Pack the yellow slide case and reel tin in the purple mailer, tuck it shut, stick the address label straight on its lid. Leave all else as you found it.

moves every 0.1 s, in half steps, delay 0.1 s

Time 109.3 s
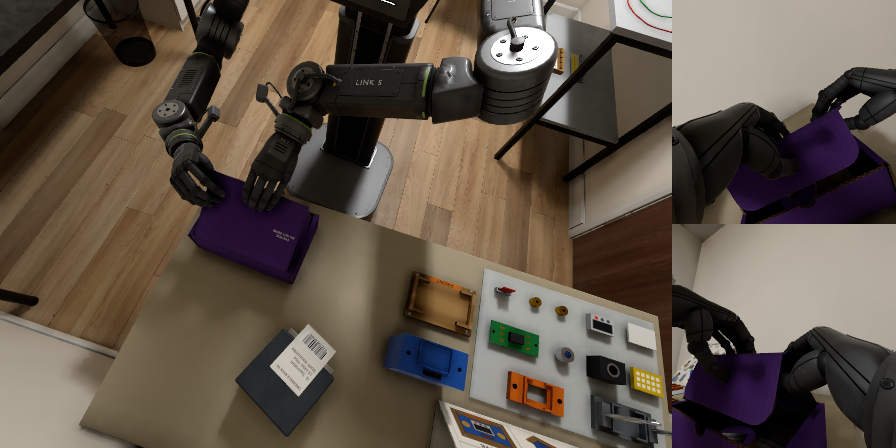C567 R459630314571532437478425438002t511533603i519547605m503548604r489550602l477550592e444638428 L475629314465587466525544586030t512481604i518440604m503436605r490434602l477435592e565573332

R508522515471500509500t503520491i498489496m501490495r501498499l500498499e549518487 L495536531475502509500t500501500i500497500m500496500r500498500l500496500e395430532
R505520513473500507500e544514483 L500532520477502509500t500501500i500498500e340366568
R503514512480498504500e536510482 L508516503480498504500m500499500r500501500l500501500e348372581
Rt504522490i500491496r500499500l500499500e517502488 L511502493486496502500r500502500e410432558
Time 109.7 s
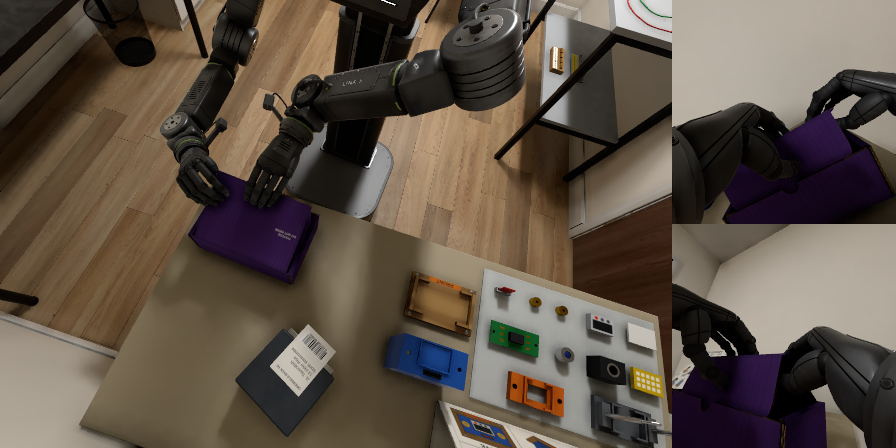C567 R460634316569524432483414452002t511533604i517546605m504547604r490550602l477549591e453642427 L475635318460578452523559577037t512482604i518434605m503431605r489430602l477432592e550565337

R502502504496500500500 Li500502500e465476526
Lm500501500
Lm500503500r500502500
Ri499489495m500490495
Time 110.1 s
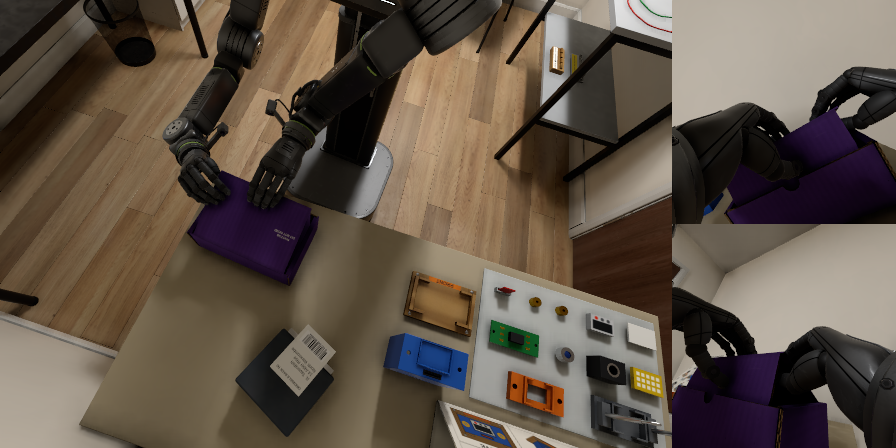C567 R460635317570521431483412456002t512533603i518547605m504548604r490550602l477550592e455642425 L476635317460575447521564574039t513485604i518436605m503432605r489432602l477433592e538556344

R498498502t502511496i499494498m500495498r500499500l500499500 L502498500502502500500t498501500i500497500m500499500r500499500l500497500
R490496503t499500500i499500500m501500500r500499500l500500499 L504496498506506499500m500499500
R481496506t500499500i500501500m501501500r500501500l500501500 L506496497508510497500t498504500i500495500m500496500r500496500l500496500e529494485
R477502511t500499500i500502500m500502500r500502500l500502500 L506496499510510497500t499506500i500495500r500496500l500496500
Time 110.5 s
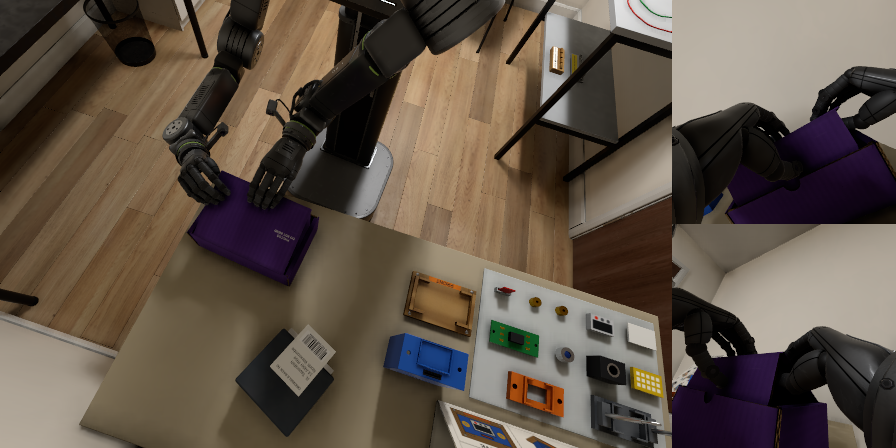C567 R460635317570521431483412456003t512532604i518547605m503548604r490550602l477550592e455642425 L476635317459576449523563575040t512486604i518434605m503433605r489432602l477431592e539555344

R469504515t500501500i501500500m500500499r500501500l500501500 L504496504510508497500t500506500m500496500e538498480
R462502520t500501499i500500499m500500499r500501500l500501500 L505496508512506497500t501507500i500495500m500495500r500496500
R451496531t500494499i500506499m500505499r500505499l500504500 L505498510513504495500t501504500l500497500e533502484
R441488547t501489499i500510499m499511500r500509499l500509500 L505502510513504495500t501506501i500494500m500495501r500495500l500495499e527504487
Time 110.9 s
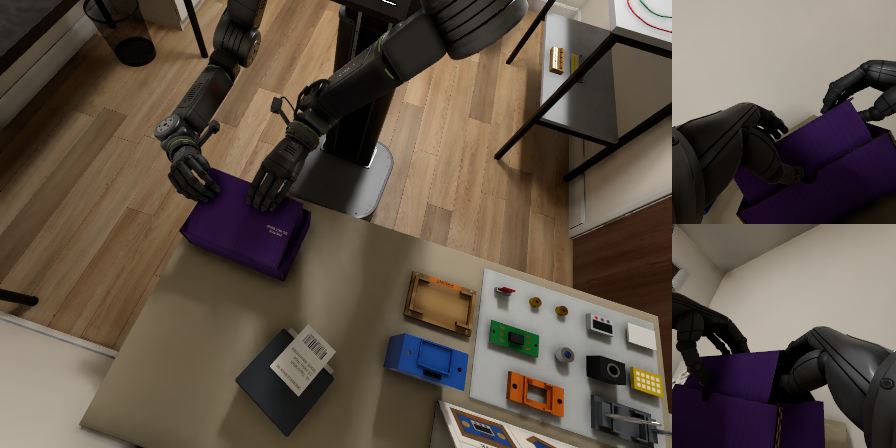C567 R454635319570521431483412456009t511530604i519550606m504551604r490553603l477551591e452641426 L477635317459580456528557577051t512492604i518429605m503429605r489428602l477427592e545555341

R447480546507500505500t502508498i499495499m499500500r500499499l500495500 L505510511513504495500e529510485
R463474528518504514500t502517496i499488498m500494500r500499500 L505516513512502497500t500503500e519516488
R479472506527506523500t503525494i499483497m500490499r500498500l500491500 L507524513510500497500r500499500e519528486
R485470494533508527500t500497502i500502501m500500501r500498500l500499500 L507530511e518542484
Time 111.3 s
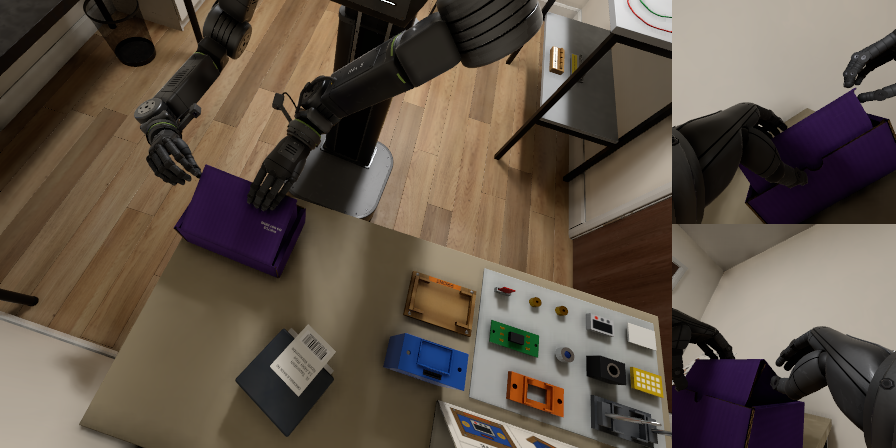C567 R445633326568526432486413452008t513531603i518550605m503555604r490555602l477551592e445640433 L477636319461584463531550581062t513498605i518423605m503422605r489422602l477422591e550556338

R487470489533508527500t499495503i500501501m500498501r500496500l500496500 L505534510e516550484
R487470489533510527500t500495503i500498501m500498501l500496500 L505534508m501502500e515550486
R487472491533510527500t500501501m500496500r500496500 L505528506r500501500e511540491
R487470491533510527500t500503500i500495500m500495500r500496500e408406504 L504522504e511536493
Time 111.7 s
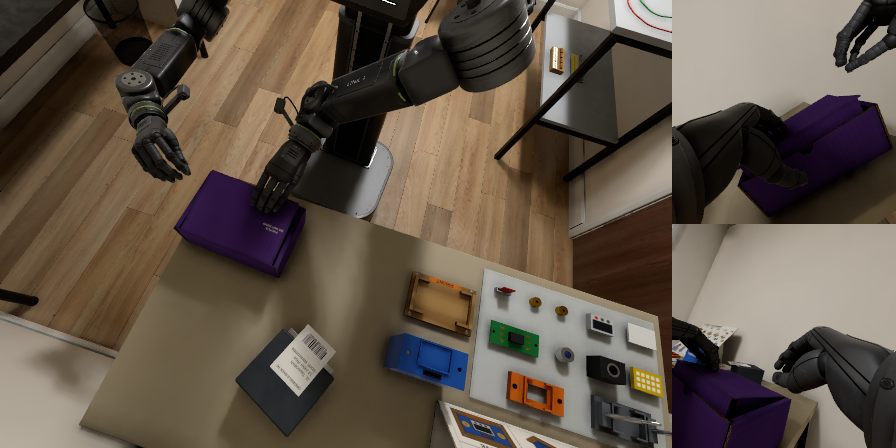C567 R442629324559550437497423436004t512533604i518548605m503550605r490552602l477546592e431632437 L478642321461585465531548582063t513498604i518423605m503422605r489422602l477422591e553563336

R489470491533508527500t500504500i500496500m500495500r500496500e440432501 L502516502m500503499e511530493
R487470491533508527500m500495500r500495500e428394486 L502512502e513526495
R489476493528508521500t500501499m500499500r500495500e450422487 Lm500503499e511520495
Rt501512496i499491497m500497499r500494500e461434492 Lm500503500
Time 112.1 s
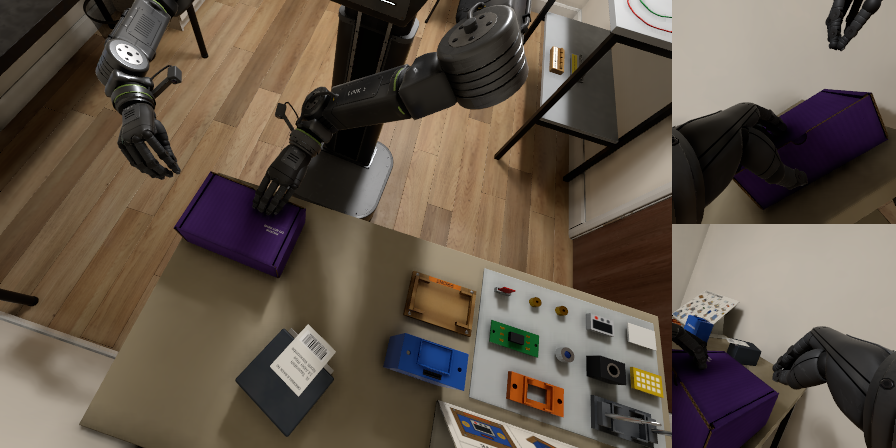C567 R439625322545571447505438422000t512535605i518544606m503545605r490548602l477544592e418617437 L478645321461585465531548582063t512498604i518423605m504422605r489423602l477422591e554569335

Rt502521491i499487495m500495498r500496500 Lm499504500
Rt503524489i498486494m500494497 Lm499504501
Rt502509497i499494498m500498499
Rt501497501i497502500m501500500 L502502500502500500500m499505501
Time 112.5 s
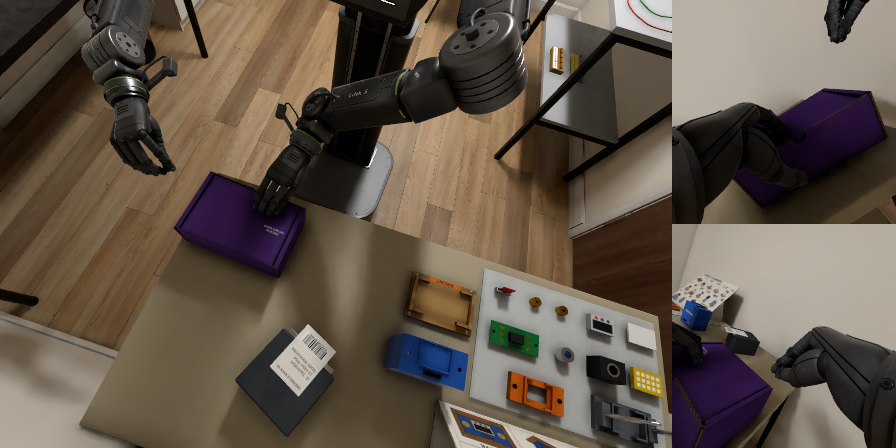C567 R437623322540577451506444417000t511541603i520539605m503543605r490542602l477544592e413608436 L478645321461585465531548582063t512498604i518423605m504422605r489422602l477422591e555570334

Ri498503501
hold
Rt501499500
Lm500506500
R504500498t501498500i501501500m499499500
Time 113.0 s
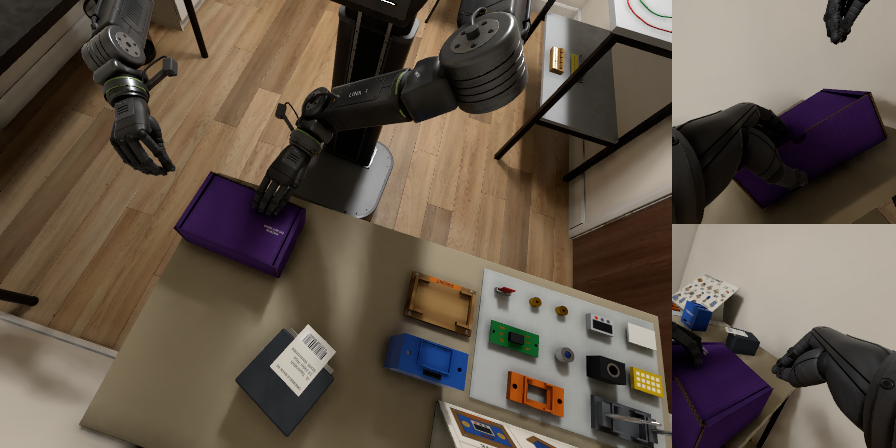C567 R437623322540577451506444417000t511541603i518541605m503545606r490542602l477544592e413608436 L478645321461585465531548582063t512498604i518423605m503422605r489423602l477422591e555570334

hold
R504500498t500499500
hold
Ri501502501 Lm499506501
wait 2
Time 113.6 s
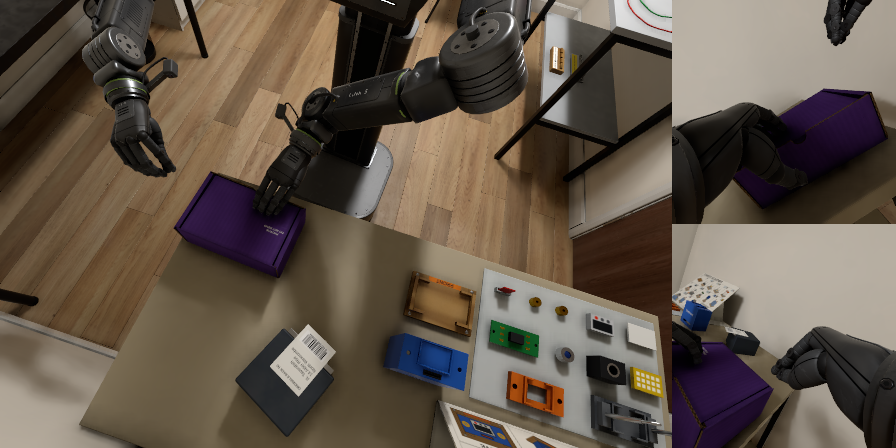C567 R438624322540577451506444417000t510540602i519539605m502544606r490542602l477544592e413608436 L478645321461585465531548582062t512498604i518423605m504423605r489423602l477422591e555570334

Rt500499500
Lm499507500
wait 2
L512504497
L523504493e529508491
L535504488m499507500e549516487
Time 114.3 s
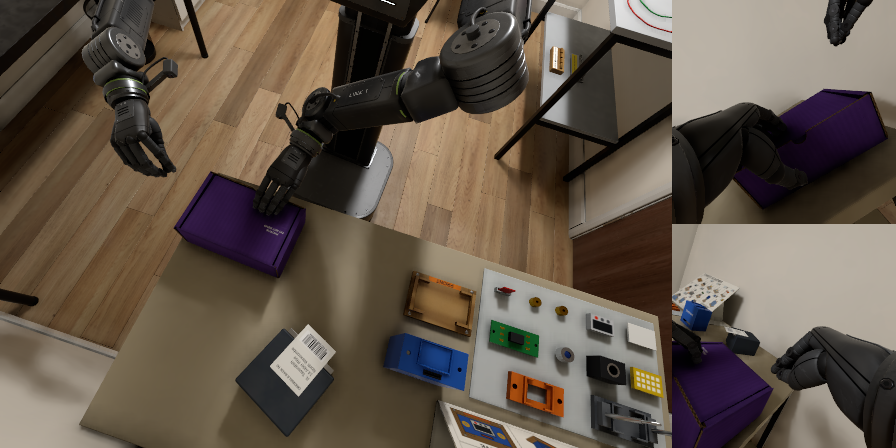C567 R437624322540577451506444417000t510540602i520540605m502544606r490542602l477544592e413608436 L479645321461585465531548582062t512498604i518423605m504423605r489423602l477422591e556570334

L541504486e557524486
Rt500499499i501501500 L541504486e553524490
L535504486e544520493
L523504491
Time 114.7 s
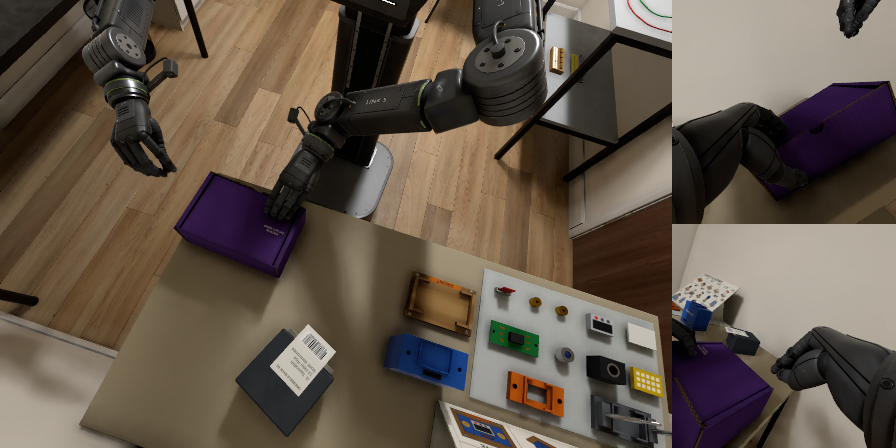C567 R438623322540577451506444417000t510540602i520540605m502544606r490542602l477544592e413608436 L485645319461585465532548582062t512498604i518423605m504424605r489423602l477422591e564573332

hold
Rm501499499
hold
Lm498505500
R502502500502502502500 L504502500t500497500i499502500m499506500r500503500l500505501
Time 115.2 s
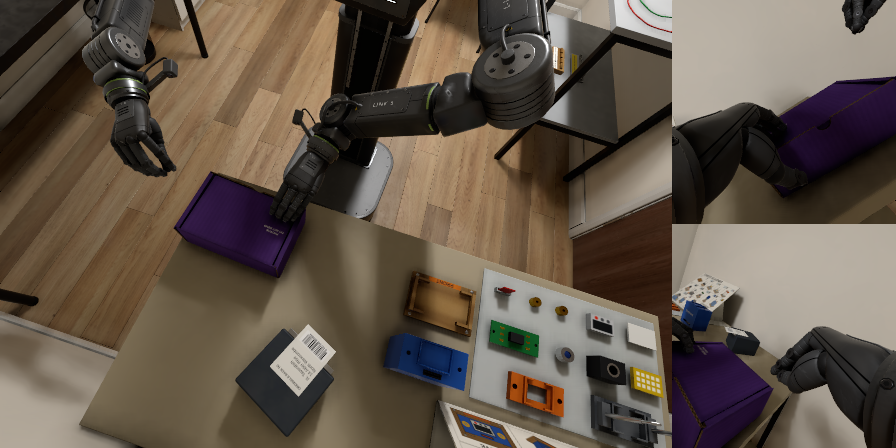C567 R437624322540577451506444417000t510539601i520538604m503544605r490542602l477544592e413608436 L486645318461585465532548582062t512498604i518423605m504424605r489423602l477422591e568574332

R502524496509502507500i501504501 L506488501502500500500t500491500i499508500m499509500r500509500l500511501e514504498
R499548492518504514500 L508468503498502500500t500488500i500512500m499512500r500513500l500514501e528502497
R497572490526504521500 L522446500490504503500t500488500i500511500m500512500r500512500l500512500e546494495
R497582490529504523500t499500500 L535432490483506506500t500489500i500512500m500512500r500512500l500511500e570494496
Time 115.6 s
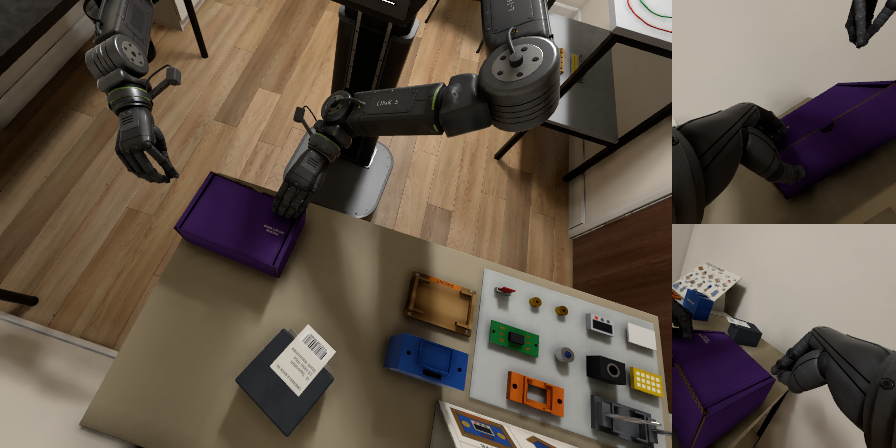C567 R437630321535582456507451413000t510539601i519538604m503544605r490542602l477544592e413608434 L487642318461585465532548581044t513489604i518432605m503433605r489433602l477434592e570575331

R503588492522502518500e509508475 L549442471479508506500t500490500i500512500m500510500r500510500l500504500e591510500
R513582491513502511500e521522474 L553458448482510504500t500492500i500506500m500505500r500505500l500504500e603524507
R521562490507502505500 L545470417496516498500t500497500i500505500m500504500r500504500e598506512
R529538489e517516488 L533472392509524491500t500501500m500501500e578472512
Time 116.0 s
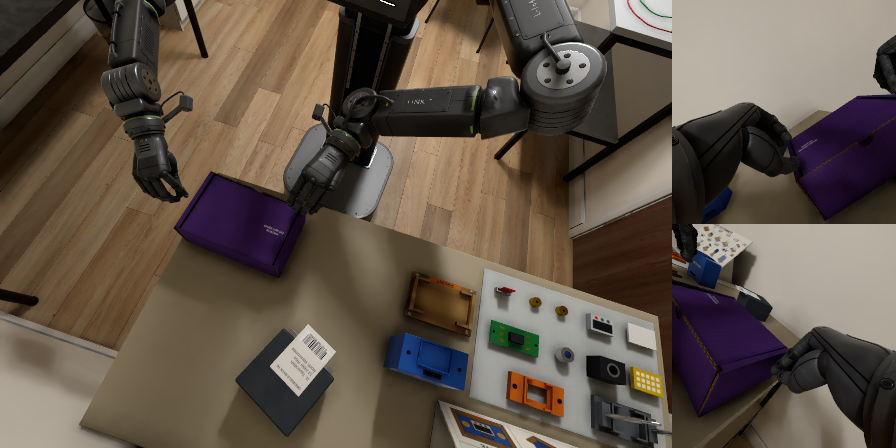C567 R437645319526590466510463408000t510539601i519538604m503544605r490542602l477544592e415610429 L495632312457580458535558574022t513478605i518443606m503444605r489443602l477442592e585575332

R533516488e516516482 L521470377517530488500t501494498i500506499m500503499e549448511
R535506488 L518468371517536488500t500498500i500501500m500501500
R537500488 L520470371510538495500t500494499i500503499m500502499
R533496490 L526476372498538500500t499501501i500498500m500499500
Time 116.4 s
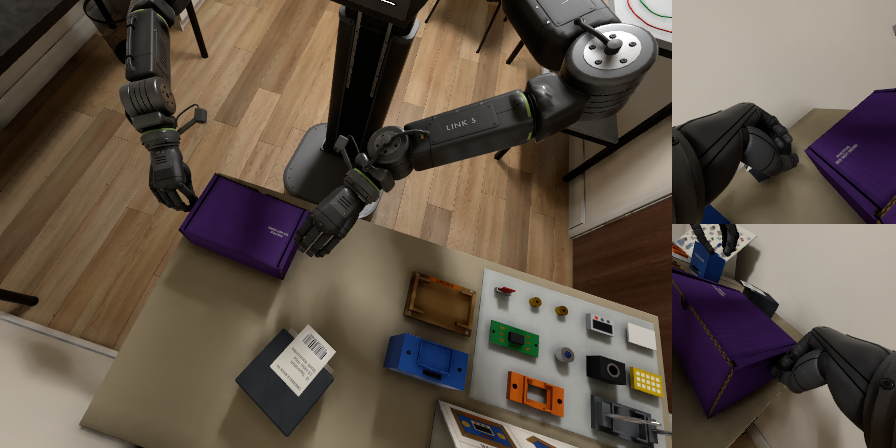C567 R443649317526591467510463407000t510539601i519538604m503544605r490542602l477544592e418613427 L499628290456586474553548570016t513475604i518447605m503446605r489445602l477443592e596569333

R514478498 L534490388485530508500
R489454507 L540506405475522515500
R469428513m500499500 L544522427468508520500t500501500
R464410516 L546532443464498522500
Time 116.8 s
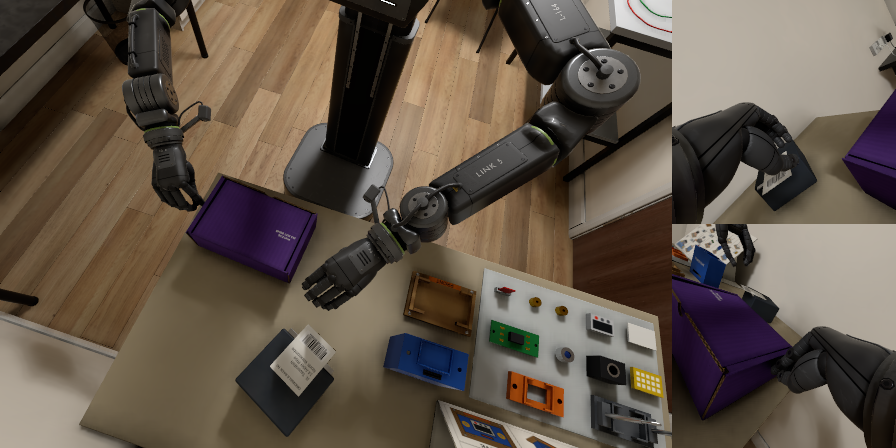C567 R444644316525591467510463407000t510539601i519539604m503544605r490542602l477544592e418613426 L504627271447581475562557554018t512476605i518446605m503445605r489445602l477443592e599578334

R464402516 L544540459464488522500
R464400516 L541546471464480522500
R467412514 L536548482466474522500
R475426513 L533550486470470521500
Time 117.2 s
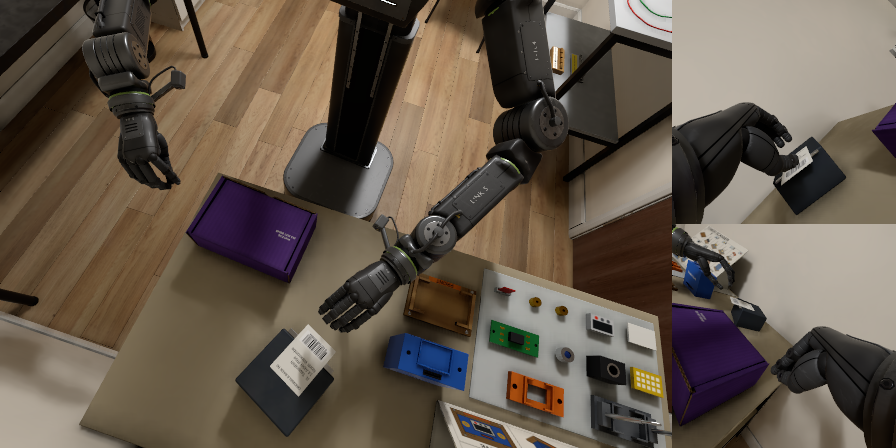C567 R437627319525591467510463407000t510539601i519539604m503544606r490542602l477544592e413606428 L510632263440566455551575543019t512476604i518446605m503445605r489445602l477443592e600608343

R485454508 L516548482478474517500
R492478505 L500544478485478512500
R498494502 L488530483
hold
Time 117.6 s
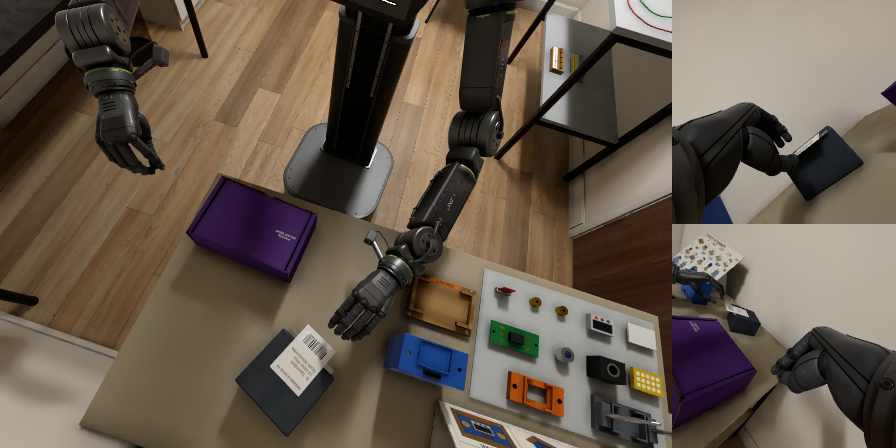C567 R434619320526591467510463408000t510539601i519539604m503544606r490542602l477544592e411602429 L513640258442554439538584539019t512476604i518446605m503445605r489445602l477443592e588629356

hold
L500500504500498502500
hold
L500498502
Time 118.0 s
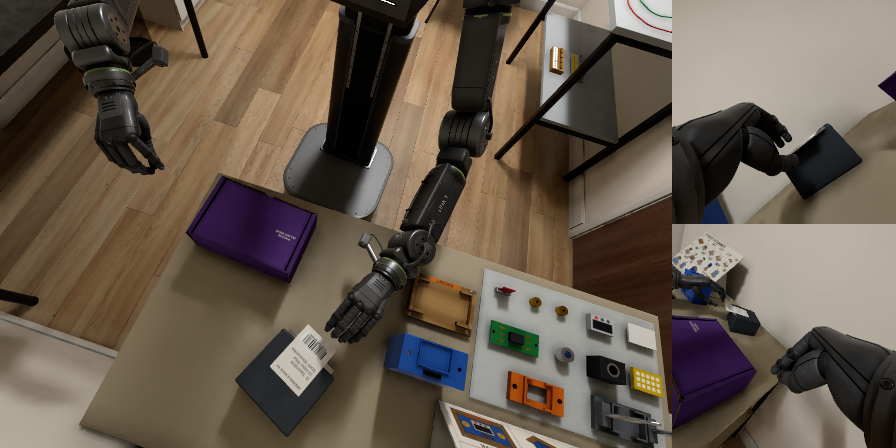C567 R434619320526591467510463408000t510539601i520539604m503544606r490542602l477544592e411601429 L512641258443553438536585539019t512476604i518446605m503445605r489445602l477443592e583631357

hold
hold
L500496504
R500498504m500498499
hold
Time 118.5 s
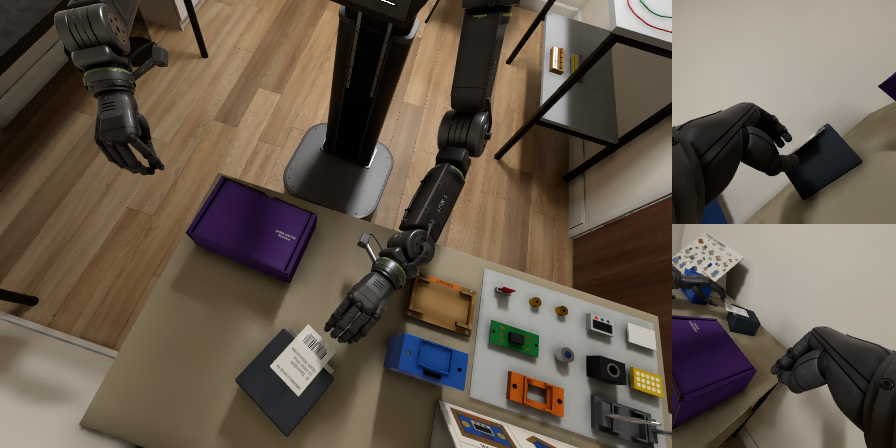C567 R434619320526591467510463407000t510539601i520539605m503544606r490542602l477544592e411602429 L512641258443553437536585539019t512476604i518446605m503445605r489445602l477443592e583631358

R500498502i501502501
hold
L502496502
Ri500501500
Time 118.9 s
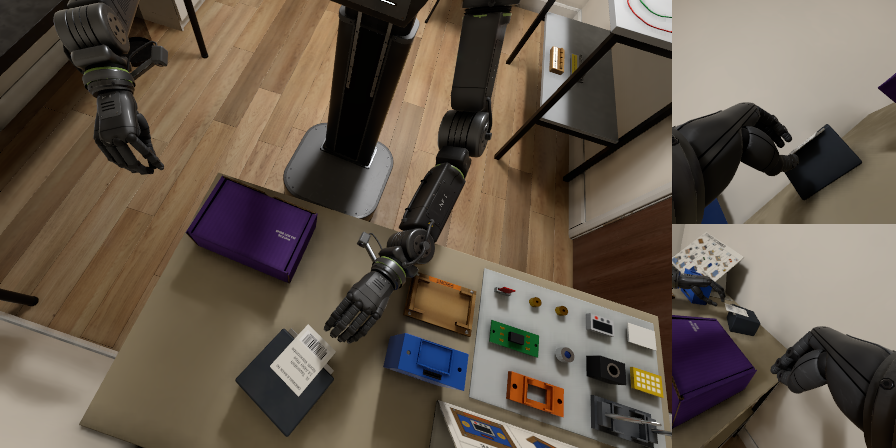C567 R434619320526591467510463408000t510539601i520540605m503544606r490542602l477544592e411601429 L512641258443553437536585539019t512476604i518446605m503445605r489445602l477443592e583631358

L498498496
L489504487
L480506478
Rt499501500i499500500 L475508475
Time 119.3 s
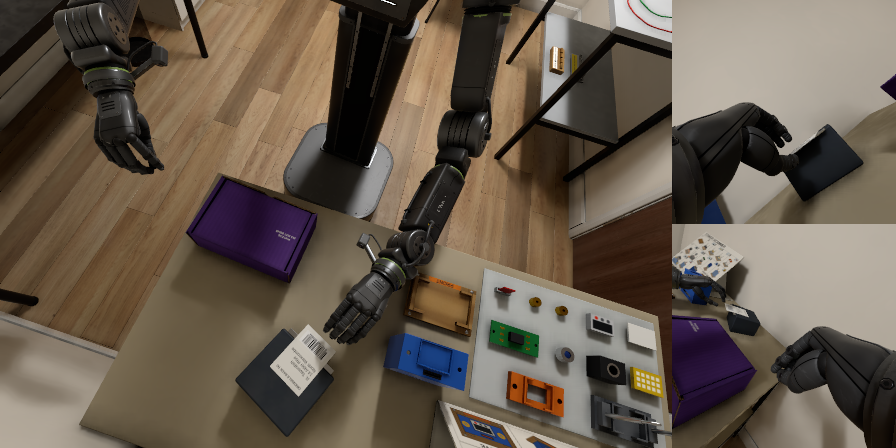C567 R434619320526591467510463408000t510539601i520541605m503544606r490542602l477544592e411601429 L511641257443553437536585539019t512476604i518446605m503445605r489445602l477443592e581631357

L475506475
L479504476
Ri500499500 L484498484t500496500i500504500m500504500r500504500l500504500
Ri500499500 L489490493500500500500t501496499i500502500m500501500
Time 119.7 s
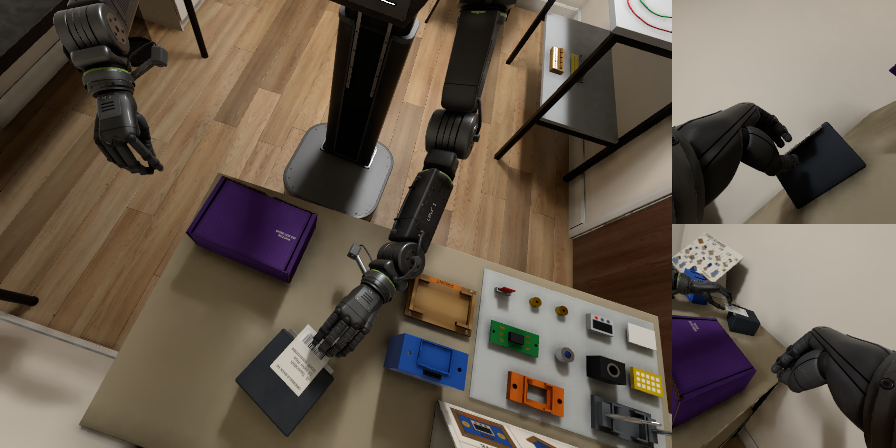C567 R434619320526591467510463407000t510539601i519541605m503544606r490542602l477544592e411601429 L506642252442553438536585539019t512476604i518446605m503445605r489445602l477443592e572627353

L496484498t500498500i500501500m500501500r500502500l500502500
L502484502t500496500i500505500m500505500r500505500l500505500
Li500504500m500504500r500505500l500505500
Li500505500m500505500
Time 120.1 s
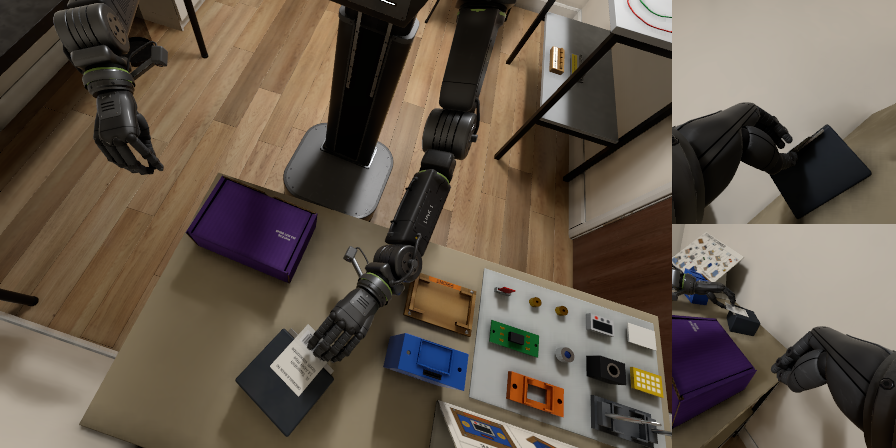C567 R434619320526591467510463408000t510539602i520541605m503544606r490542602l477544592e411601429 L505641251442553438536585539013t513473604i518448605m503447605r489449602l477447592e571625352

Ri499499499 Lt500499500i500501500m501500500
Lt500495498i500503499m500501499
Lt500499500i500501500m500502500
Lt500498500i500501500m500501500
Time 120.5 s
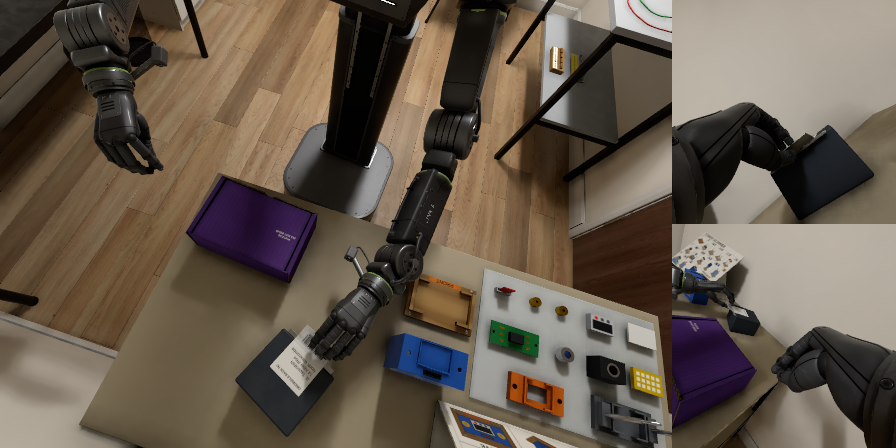C567 R434619320526591467510463407000t510539602i519541605m503544606r490542602l477544592e411601429 L505640251443553438536585539005t513469604i518452605m504451605r489453602l477451592e571626352

Lt501496499i500503499m500501500
Lt501490497i500506498m500502499
Lt500501500i500499500m500500501
L504496504t500498499i500501500m500501500r500505500l500505500
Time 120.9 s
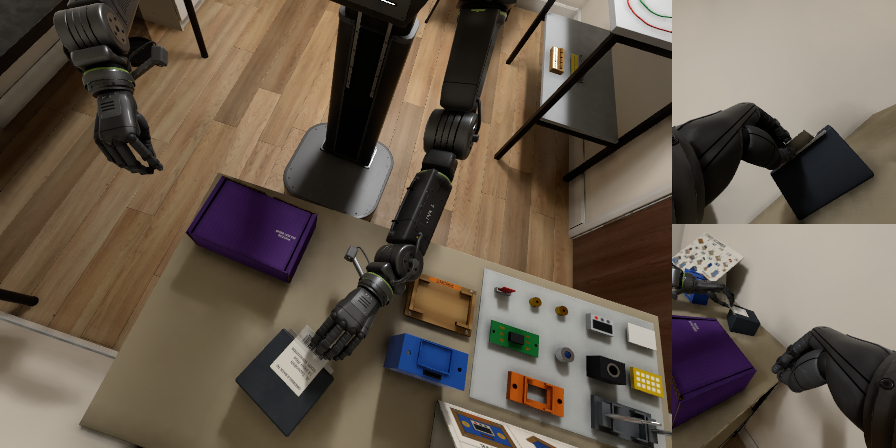C567 R434619320526591467510463407000t510539602i519541605m503544606r490542602l477544592e411601429 L505641251443553438536585539000t513466603i518455605m503453605r489453602l477451592e571626352

Ri499498500 Lt501494498i499504499m500501500
Rm500499499 Lt501491497i499505498m500502499r500504500
hold
Rt500500499 Li500506498m500502499r501502499
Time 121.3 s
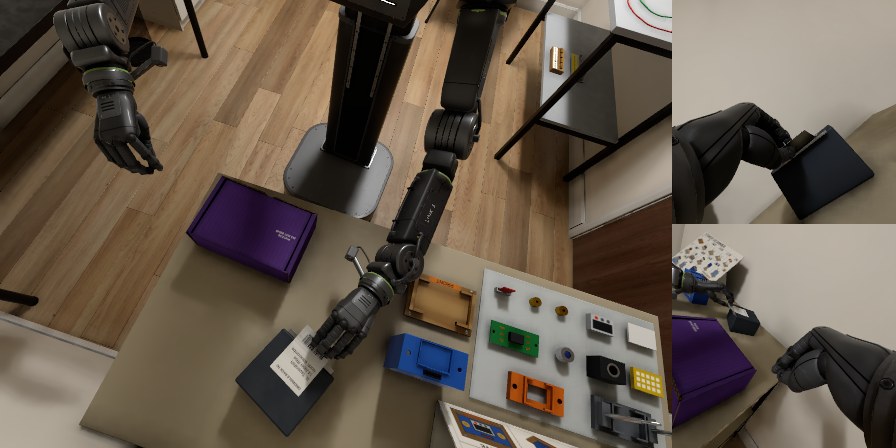C567 R434619320526591467510463408000t510539602i518541605m503544606r490542602l477544592e411601429 L505640251443553438536585539000t513465603i517455605m503453605r489457602l477456592e572626352

Rt500500499 L500496502
Rt500501500 L500482500
Rt500501500 L498464498
L493442495r500501499l499501500
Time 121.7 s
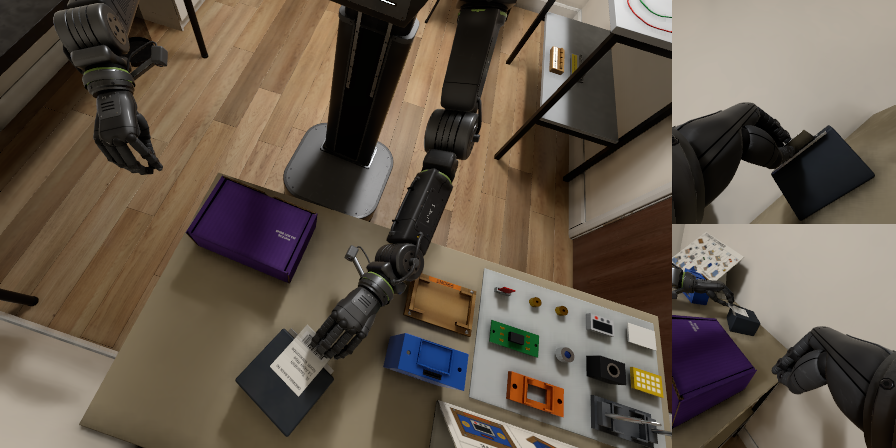C567 R434619320526591467510463407000t509538601i518540605m503544605r490542602l477544592e411601429 L505640251443553438536585539000t513465603i518455605m503454604r490457602l477456592e572625352

L491424493t500494498i500503499
L492412497498496502500t500495499
L489408509496490502500t500496499
L479434551494484503500t500497499m500501500r500499501
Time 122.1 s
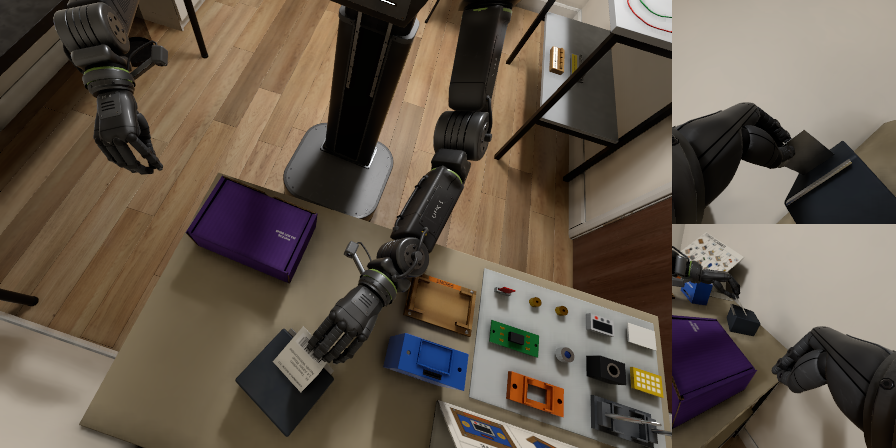C567 R434619320526591467510463408000t509539601i518540605m502544605r490542602l477544592e411601429 L503628249443553437535585539000t513464603i518455605m503454604r490458601l476457592e576621348

L470462594494480503500t500498499i499502499e532538533
L463490623494480505500t500500499i500501499m500500501e516562557
L460500631492480505500t499500500e495568567
Ri500499500 L458506631492480505500
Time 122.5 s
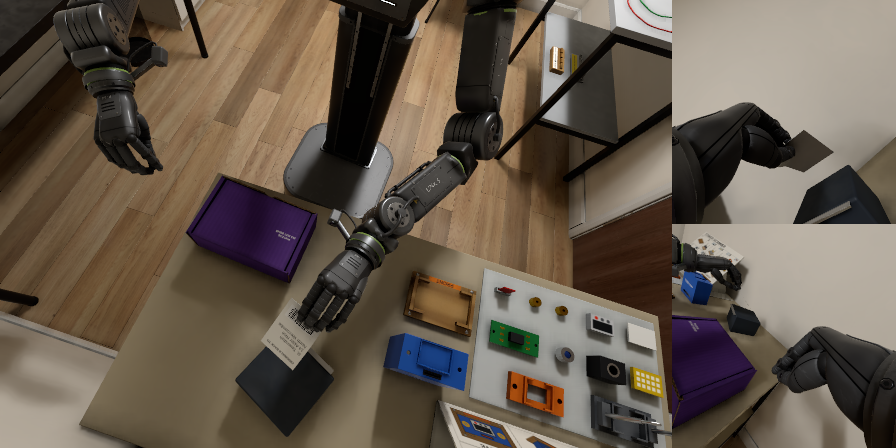C567 R434619320526591467510463407000t509539601i518540605m502544605r490542602l477544592e411601429 L499619262450550429530587540000t513465603i517455605m503454605r490457602l476457592e583626352

L460508629492480505500t500497499i500502500m500501499r500501500
L460508629494480505500t501495499
L459508627494480505500t501496499e458548575
L453510624494480505500t500498500e465528550
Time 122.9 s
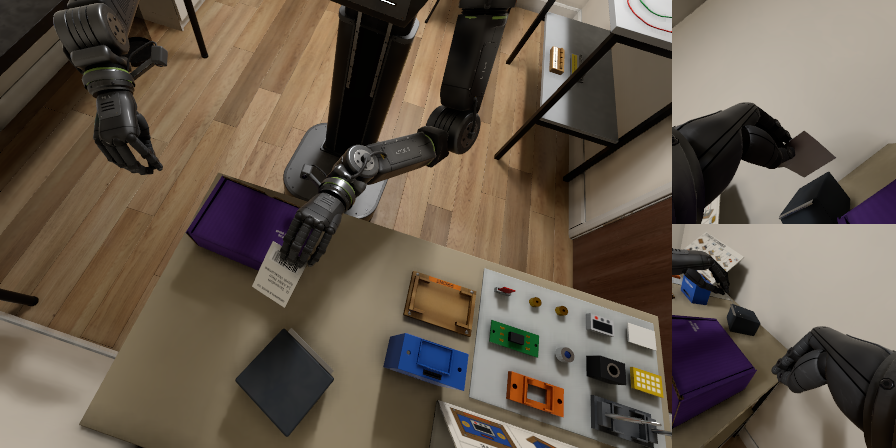C567 R434619320526591467510463407000t509539601i518540605m502544605r490542602l477544592e411601429 L491621285457546422522589540000t513465604i518455605m503454605r490458602l476457592e578638367

L446514616494482503500i499501499e461516534
L436518593496488502500t500499500m500500501e447510528
L431522566t501500500e438506525
L450516536498498500500i500501500e453500515
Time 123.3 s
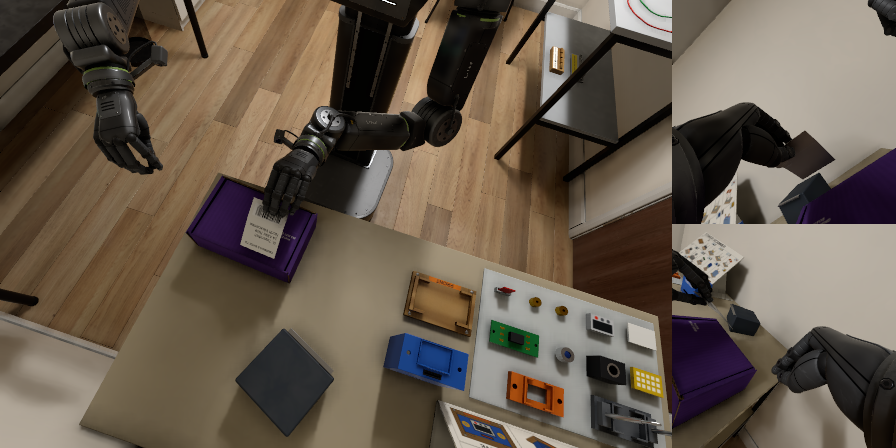C567 R434619320526591467510463408000t509539601i518540605m502544605r490542602l477544592e411602429 L482623305466542416516591539000t513465604i517455605m503454605r490458602l476457592e571642375

Lt500501500m500500499
Rt500500499 L496500504500500500500
hold
hold
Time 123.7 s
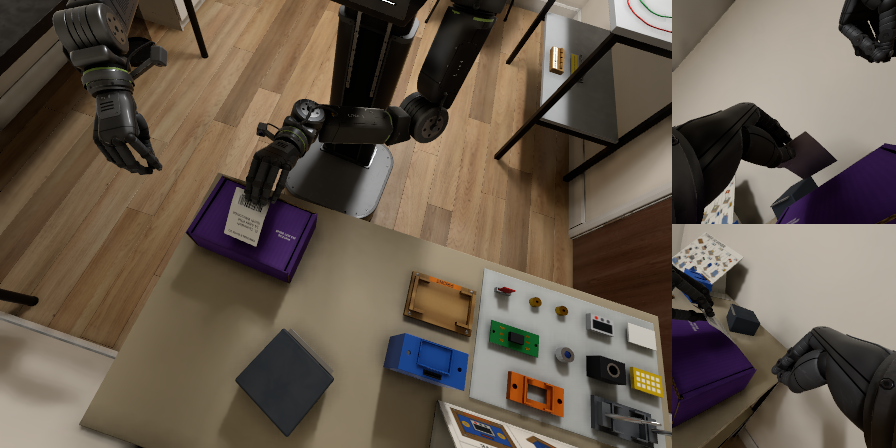C567 R434619320526591467510463408000t509538601i518540605m502544605r490542602l477544592e411601429 L475625310466542416516591539000t513467604i517455605m503454605r490458602l476457592e565642377

Rt500501500 Li500499500
hold
L502500500
L504500498
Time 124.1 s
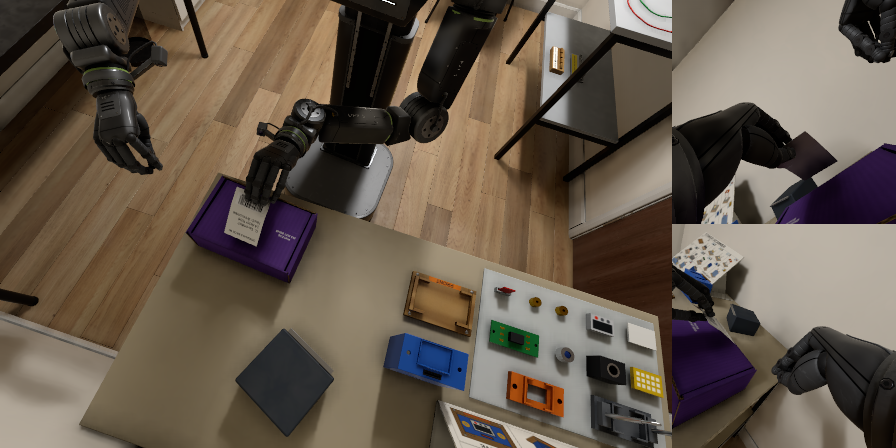C567 R434619320526591467510463408000t509538601i518540605m503544605r490542602l477544592e411601429 L475625310466542416516591539000t513467604i517455605m503454605r490458602l476457592e565643377

hold
Li500501500
L502500502
hold
